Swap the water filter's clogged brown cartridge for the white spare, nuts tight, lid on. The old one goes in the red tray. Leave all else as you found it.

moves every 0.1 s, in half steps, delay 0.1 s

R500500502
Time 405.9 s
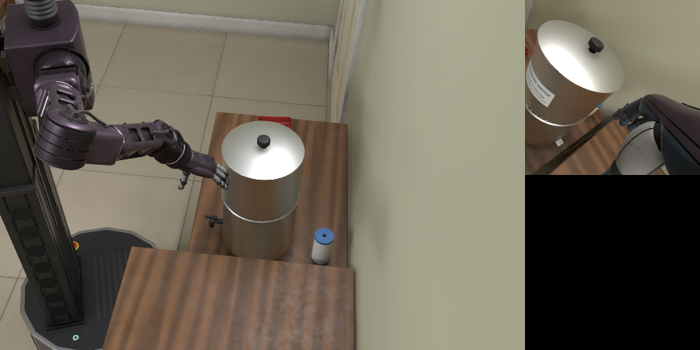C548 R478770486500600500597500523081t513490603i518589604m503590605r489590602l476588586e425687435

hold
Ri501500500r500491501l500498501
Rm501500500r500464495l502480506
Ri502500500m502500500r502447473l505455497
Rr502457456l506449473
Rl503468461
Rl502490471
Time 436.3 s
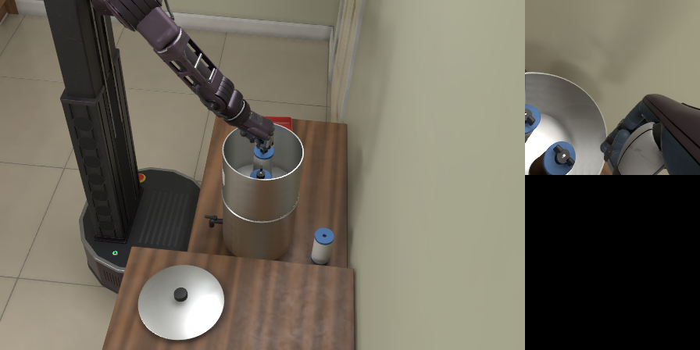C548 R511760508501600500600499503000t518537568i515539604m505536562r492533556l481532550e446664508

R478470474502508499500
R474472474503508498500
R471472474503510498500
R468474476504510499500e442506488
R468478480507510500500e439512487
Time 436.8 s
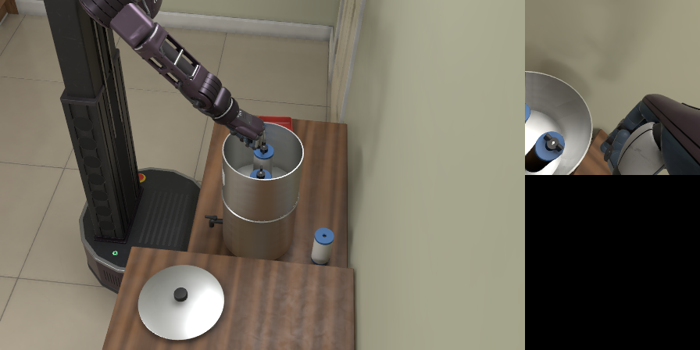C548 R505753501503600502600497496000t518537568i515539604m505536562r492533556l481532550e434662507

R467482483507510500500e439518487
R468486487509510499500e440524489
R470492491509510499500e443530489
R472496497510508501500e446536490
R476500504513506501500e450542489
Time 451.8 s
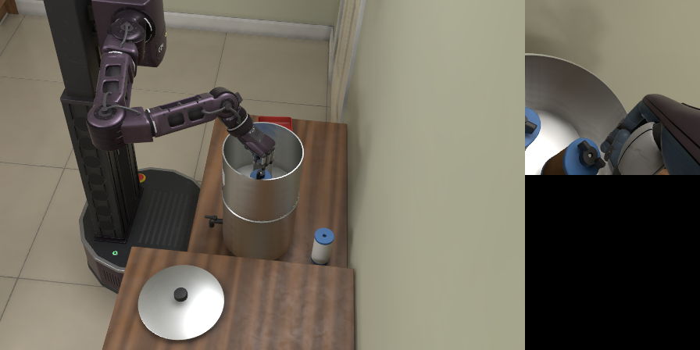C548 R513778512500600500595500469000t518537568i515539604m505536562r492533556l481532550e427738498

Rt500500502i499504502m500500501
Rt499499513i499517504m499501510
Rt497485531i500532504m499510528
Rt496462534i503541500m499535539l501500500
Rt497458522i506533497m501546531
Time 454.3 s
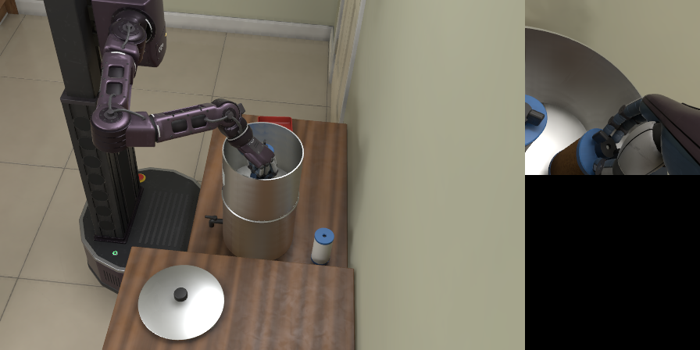C548 R513788512500600500592500462028t513519604i520560605m505560605r491533556l482533550e428739498

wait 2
Rt500506500i500495500m500495500
hold
Rt500506500i500495500m500495500
Rt500505500i500495500m500495500
Rt500505500i500495500m500495500
Rt500500499i500494500m500499500
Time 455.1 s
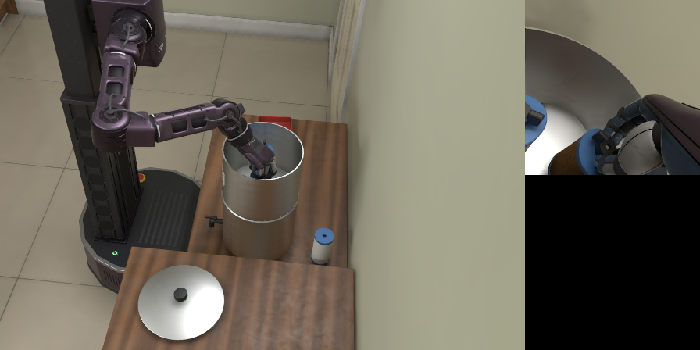C548 R513788512500600500592500461018t513524605i520555605m505555606r492533556l482533550e428739498

Rt500505498i499498499m500498499
Rt501511497i499497499m500496498r500500498l501500498
Rt501514496i499496498m500494497
Rt501511497m500496498r500500497l501500498
Rl500500498
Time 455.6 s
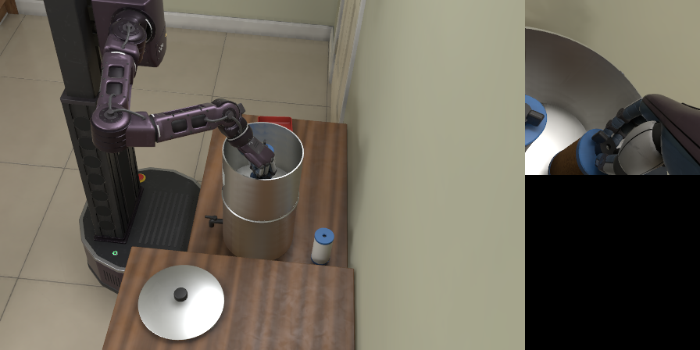C548 R513788512500600500592500461015t513526604i520553606m505553605r492533554l482533549e428739498

Rm500495498r500500498l500500498
Rr500500498l500500498
Rr500500498l500500498
Rt501511497r500500498
Ri499495498r500500498l500501498
R501498502500492500500r500500498
R501498502500482500500r500501498l500501498
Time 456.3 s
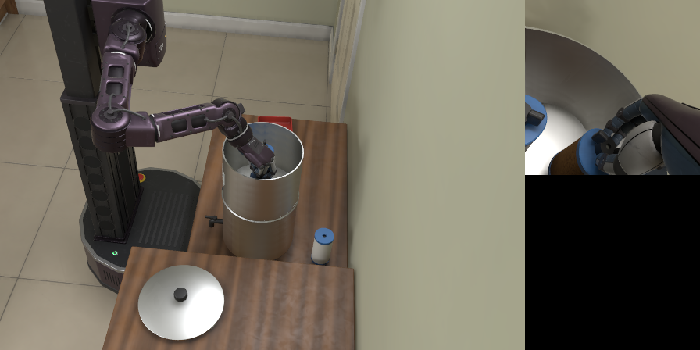C548 R513788512500600500592500461015t513526604i521553605m505553605r492533550l482534545e428739498

R501492502500470500500t502512497m500494498
R501484502500464500500i499495499l500501499
R499466503500466500500r499501499
R498448501500474500500t501513496i498494499
R499422491500486500500i498493498r500501499
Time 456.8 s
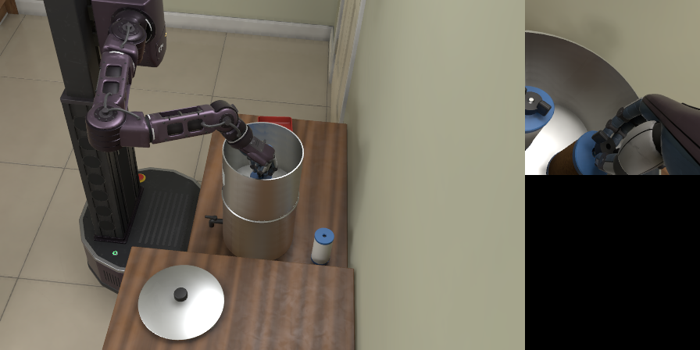C548 R513785512500600500599500485015t513526605i521553605m506553605r492534548l482535543e425738498

R495408474t501513496r500501499
R490432440500506500500
R485470407500512500500
R483502389498516501500
R483520389498516501500
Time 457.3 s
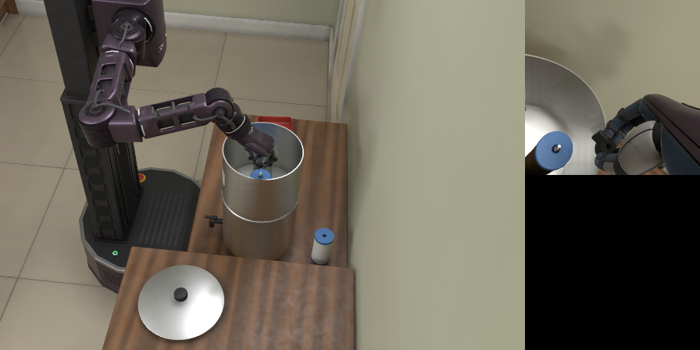C548 R511769500500600501599500487015t513526604i520553605m506553605r492536547l482535543e422736498

R483538394500518500500
R484554403499518498500
R487572413497514499500
R490588426
R493602445498504501500
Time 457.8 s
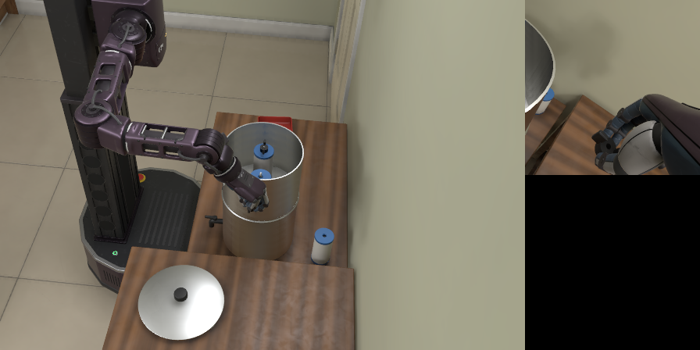C548 R507780474500600501596500474015t513526604i520553605m506553605r492536547l482535543e420736498

R494608461
R496614476
R498616487
R499620496
R498616501e547534506
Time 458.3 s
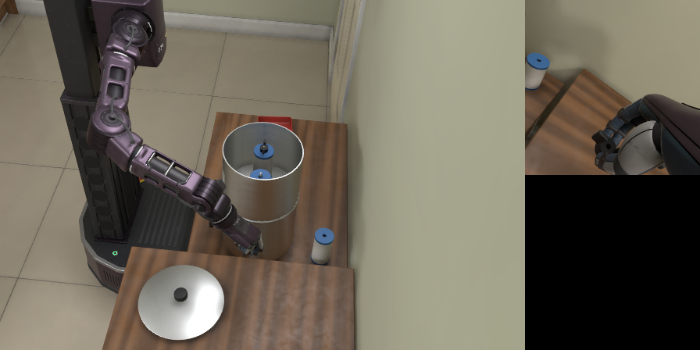C548 R505807464500600500596501472015t513526604i520553605m506553605r492536547l482535543e427742498

R499604503e543538510
R501582502e538540511
R498562504
R501540504
R501528504
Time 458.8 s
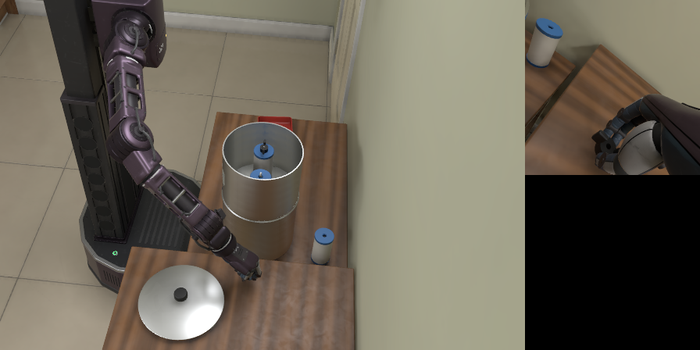C548 R505832463500600500596500472015t513526604i520553605m506553605r492536547l482535543e437751500

R499524503
R499514503
hold
hold
Rt500507498i500497499m500497499
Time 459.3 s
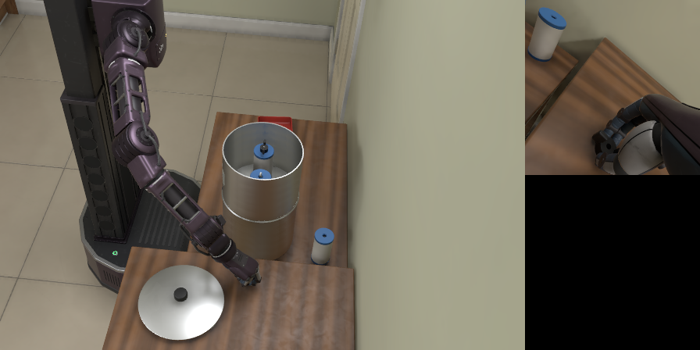C548 R505837463500600500596500472014t513526604i520553605m506553605r492536547l482535543e439755501

Rt500499500i500499500m500499500
R499496503t500498500i500502500m500502500
Rt500496500i500504500m500504500
R499496503t500490500i500511500m500511500r500500501l500500501
R501490504t500478500i500522500m500522500r500499505l500498504
R501472504t500480500i500520500m500520500r500499504l500499503
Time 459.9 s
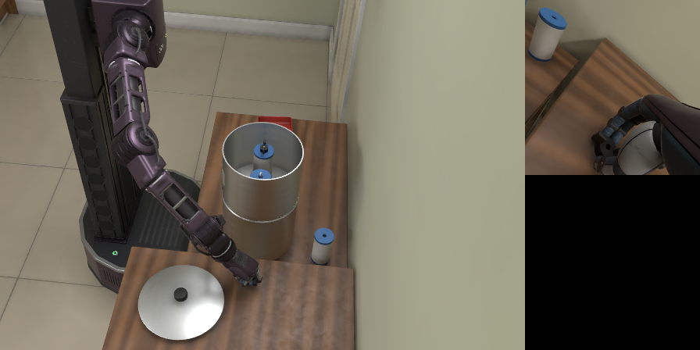C548 R505837463500600500596500472025t513521605i520558605m506558605r492536547l482535543e439755501

R499450503500498500500m500512499l501498504
R499420503500496500500r500498503l500500502
R499396503500496500500
R499384503500496500500l500500501
R498384504500496500500r500500502l500500501
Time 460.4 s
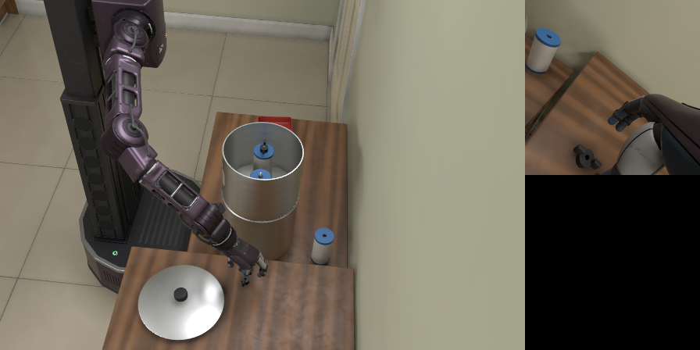C548 R505821463500600500597500474064t513501605i520578606m506577605r492533553l482534548e432746498

R500382507500496500500
R502384513500496500500l500500501
R503388527500496500500r500501501l501499502
R505394540500494500500
R508402557502494499500
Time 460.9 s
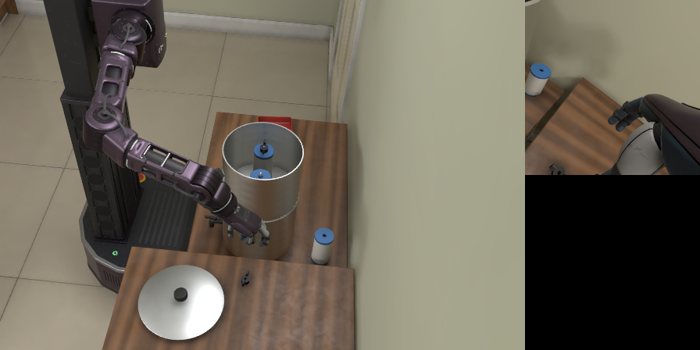C548 R505792466500600499597500477065t513501605i520578606m506577605r492533555l482533549e423739498

R511414572503494501500
R515428588501492502500
R518444601500492500500
R518462608500492500500
R516478613501492502500
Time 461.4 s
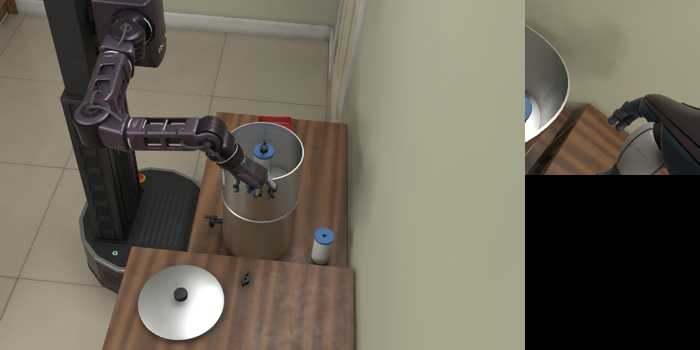C548 R509771485500600499599500483065t513501605i520578606m506577605r492534555l482533550e420736498

R516496613501492502500
R518512608503492501500
R511534576
R506548542
R501540516
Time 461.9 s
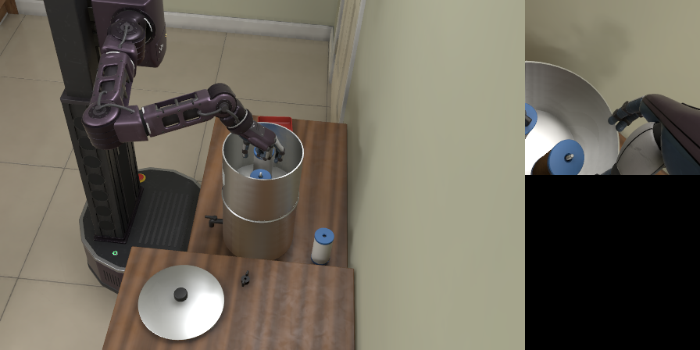C548 R513772510500600500599500489065t513501605i520578606m506577605r492534555l482533550e425737498

R500518507
hold
R499500503
hold
hold
hold
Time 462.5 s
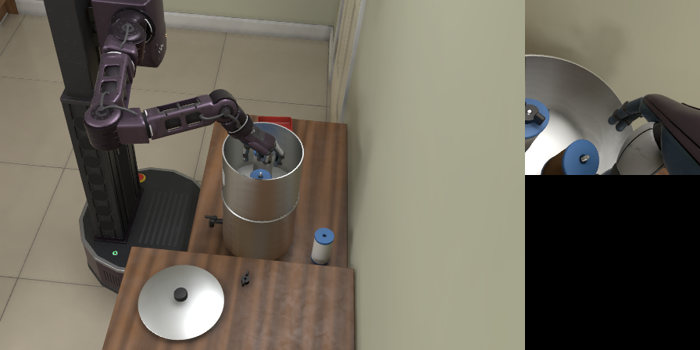C548 R513777512500600500599500489065t513501605i520578606m506577605r492534555l482533550e425738498

R498522501
R498546501
R499560503
R501562502
R499558503
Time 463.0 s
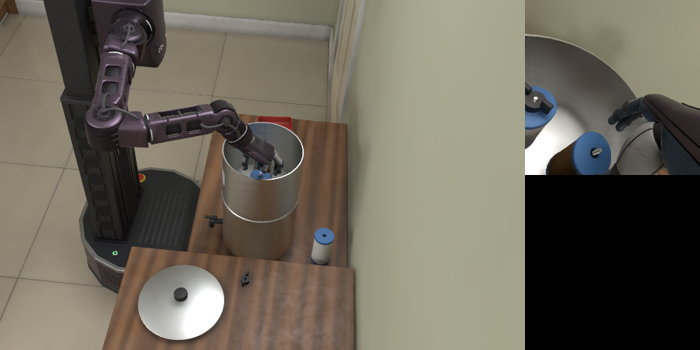C548 R513786512500600500599500489065t513501605i520578606m506577605r492534555l482533550e425738498

R499548503
R499528503
hold
hold
hold
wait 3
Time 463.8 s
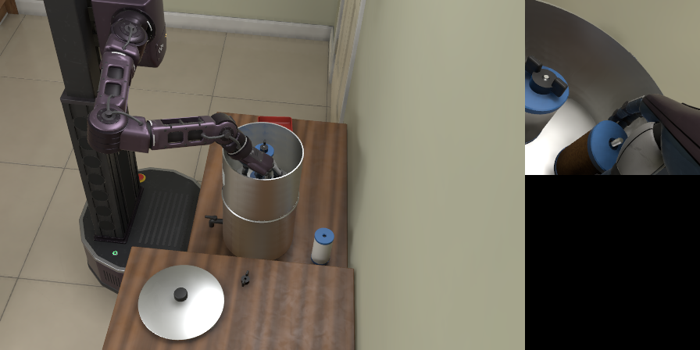C548 R513795512500600500599500489065t513501605i520578606m506577605r492534555l482533550e426740498

R500498500
hold
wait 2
Rt500511500i500489500m500488501
hold
Rt500511500i500489500m500488500
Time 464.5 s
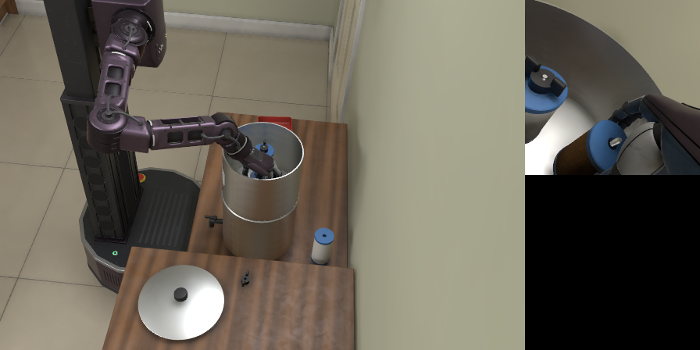C548 R513794512500600500599500489053t513506605i520572606m506571606r492534555l482533550e426740498

Rt500499500i499500500m500499500
Rt500505500i499499500m499498499r500500499l500500499
R499500503t501511499i499496499m499495498r500500498l500500498
Rt501515498i500493499m500492498r500500497
Rl501500498
Rt501516498i499491499m500491498r500500498l501500498
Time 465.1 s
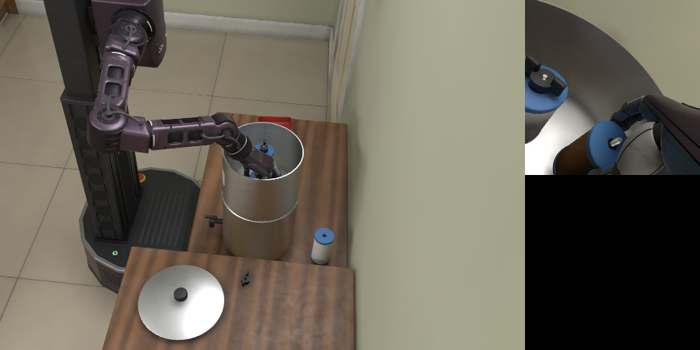C548 R513795512500600500599500489047t513509605i520569605m505568605r492533554l482533549e426740498

Rr500500498
Rr500500498l500500498
Rr500500498l500500498
hold
R499494503t500515498r500500498l500501498
R499472503
R501446502
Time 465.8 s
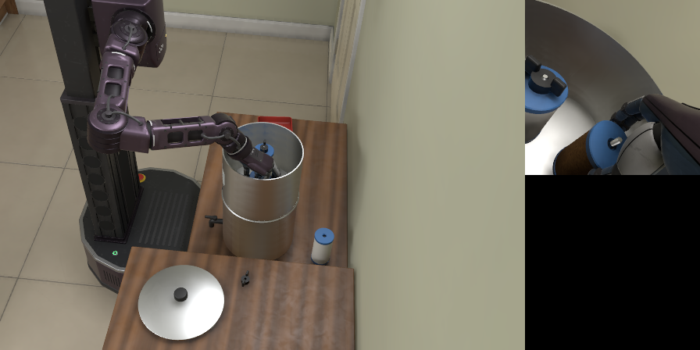C548 R513794512500600500599500489046t513509604i520569605m505568605r492533549l482533545e426740498

R499422503r500501499l500501499
R499408503
R499402503
R499404503
R499404503t500516498r499501499l500501499
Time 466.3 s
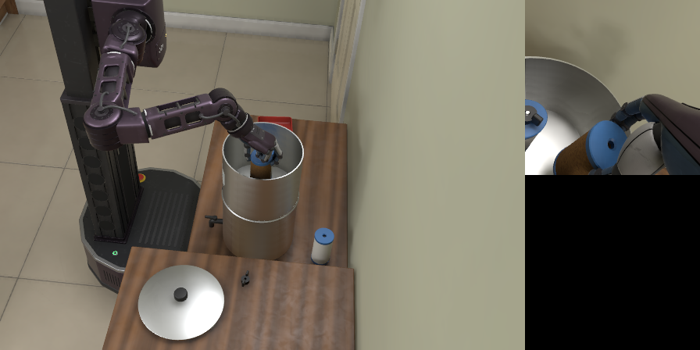C548 R513773512500600500599500489046t512509604i520568605m505568605r492534548l482534543e425737498

R501406504
R502420511
R503438519
R502448525500498500500
R504456550498496501500e528480503
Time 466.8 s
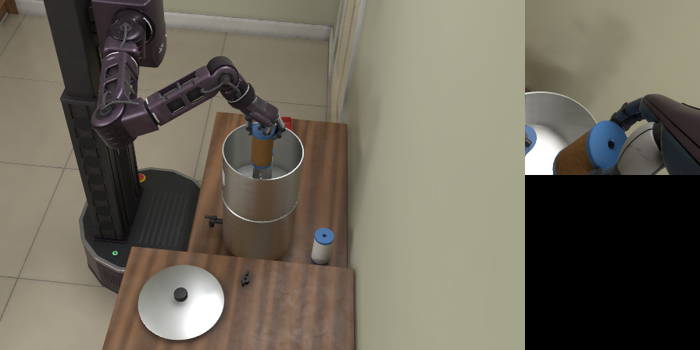C548 R513753514500600501599500489046t512509604i520568605m505568605r491535547l482535543e431736498

R508468583498494501500e529458508
R512480607499494498500e538454511
R513490616500494500500e546462513
R514496617500492500500e555460519
R513498618502492499500e557452525
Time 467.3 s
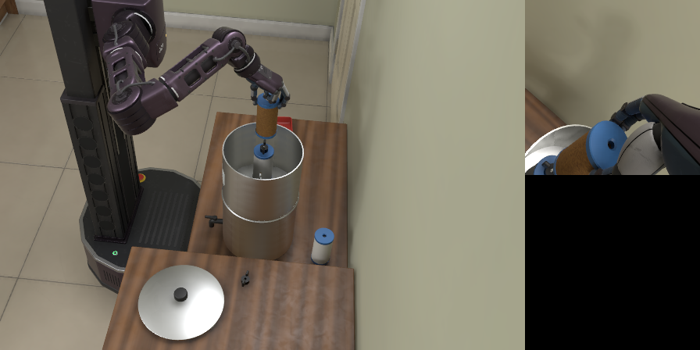C548 R516748537500600500600500494046t512509604i520568605m505568605r491535547l482535543e440727500

R513498618502492499500e558440534
R511496617500492500500e556428542
R511498617500492500500e557420554
R511500617500494500500e554416565
R511504617502494499500e557430570
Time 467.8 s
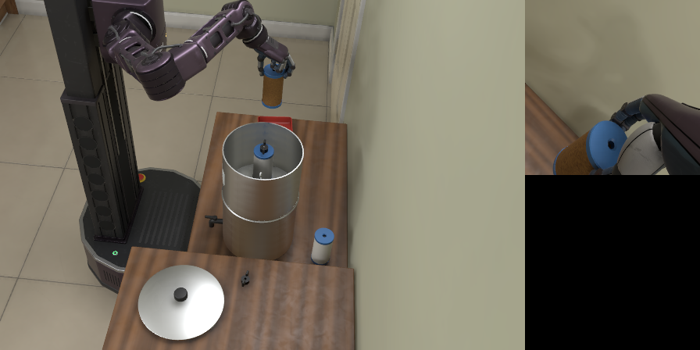C548 R521748566500600500600500501046t512509604i520568605m505568605r491535547l482535543e456710510

R511508617502492499500e562452574
R512518614502490499500e567472573
R513526611500490500500e568484580
R512536609500492500500e568492582
R511546605502490499500e565506582
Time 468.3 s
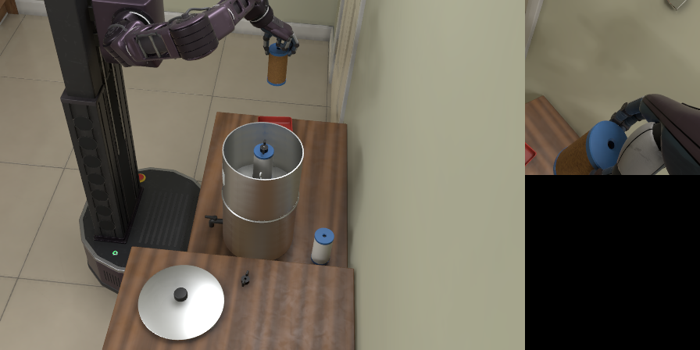C548 R525753595500600499600500508046t512509604i520568605m505568605r491535547l482535543e473698529

R508560597502490499500e562520577
R507572588502492499500e558530574
R507584577502492499500e555542569
R506592565502494499500
R505598552500494500500
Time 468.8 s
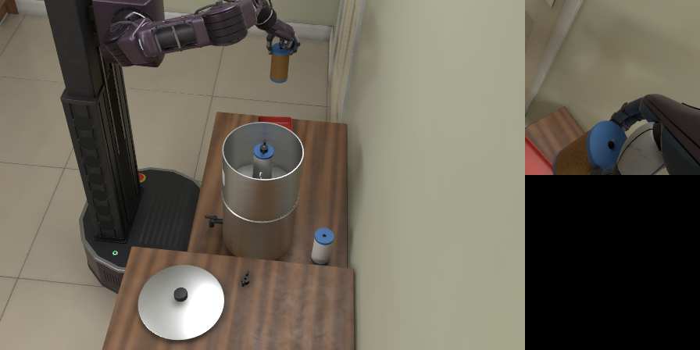C548 R528771618500600500599500515046t512509604i520568605m505568605r491535547l482535543e489703550

R504606543500494500500
R502608532502494499500
R500610522502496499500
R500612512502496499500e520604509
R499614506499496498500e513614501
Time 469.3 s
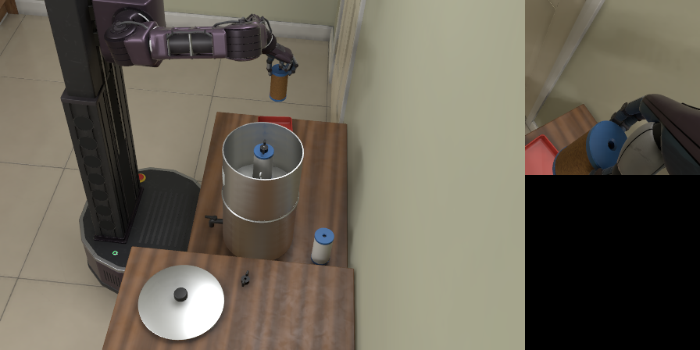C548 R529799627499600500598501520046t512509604i520568605m505568605r491535547l482535543e499723561

R498614501499496498500e502620496
R499612498499496498500e494612499
R499602498502496499500e488602496
R499582498e484584494
R498552497e488554496
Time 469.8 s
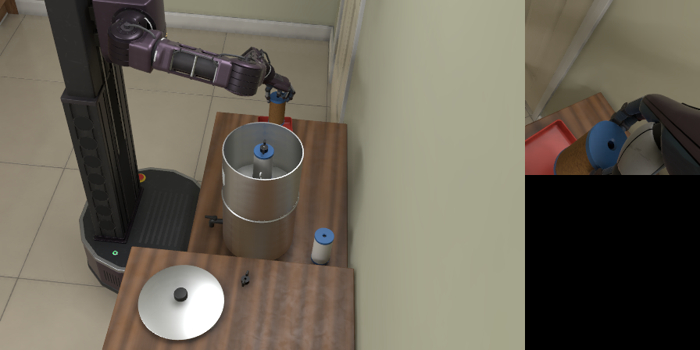C548 R529827628500600500597500524046t512509604i520568605m505568605r491535547l482535543e500751561

R499522498e493524497
R500504500499500498500
hold
hold
hold
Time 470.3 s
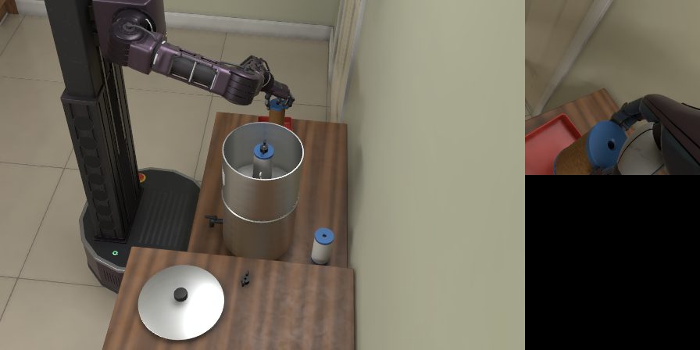C548 R529832627500600500597500524046t512509604i520568605m505568605r491535547l482535543e498758561

hold
hold
R497498499
R496498501
hold
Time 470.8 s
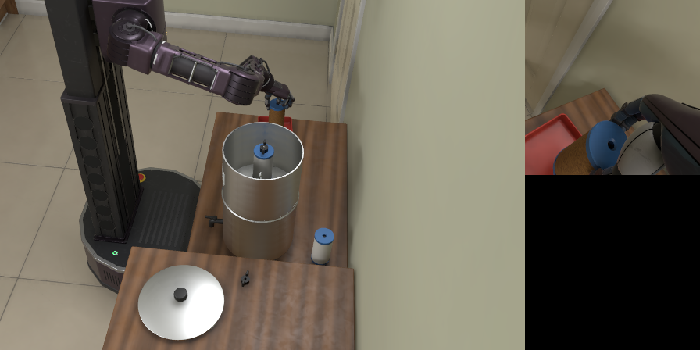C548 R529832627500600500597500524046t512509604i520568605m505568605r491535547l482535543e498758561

hold
R498516501
R498536501
R498544501
R498538501
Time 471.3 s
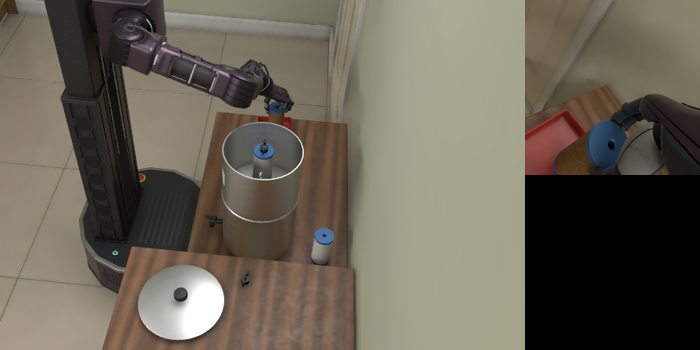C548 R528837627500600500597500524046t512509604i520568605m505568605r491535547l482535543e497761561

R497530502
R498524501
Rt502516498r500501500
R498502501
hold
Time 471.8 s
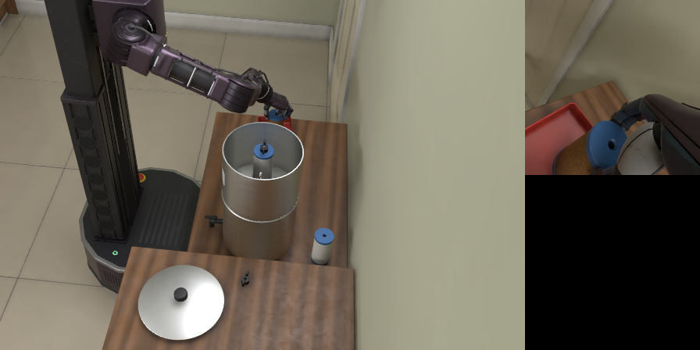C548 R528844627500600500597500524046t512509604i520568605m505568605r491535547l482535543e495766563

hold
R498500501t500508500i500496500m500496500
Rt499500500i500499500m500500501
Rt500498500i500502500m500502500
Rt500496500i500504500m500504500
Rt500491500i500510500m500510499r500500501l500500501
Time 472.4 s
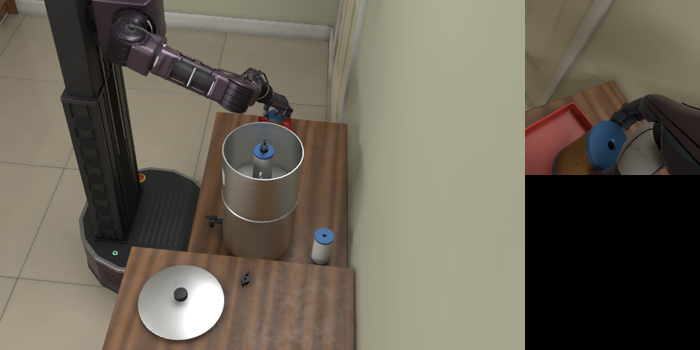C548 R528844627500600500597500524050t512507604i520570605m505569606r491536547l482535543e495766563

Rr500500503l501497503
Rt500495500i500505500r500499503l500499503
Rt500499500m500502500r500498505l500498505
R498486501500498500500r500500503
R498460501500494500500r500501503l501499503
